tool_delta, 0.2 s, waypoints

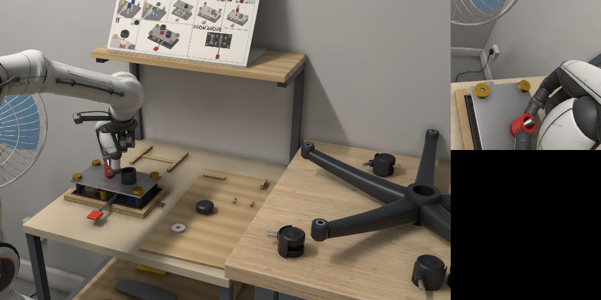R -309 707 1324, 0 100 -5, -39 4 92, 11, tips 24 43 154, 25 87 156, 9 64 89, -14 61 79, -31 59 72. Base. Camera 785, 0 44 90, 100 -1 0

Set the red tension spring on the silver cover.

R501500498498499500489t500505498i501494497m500500500r500500500l501500500 B500500500
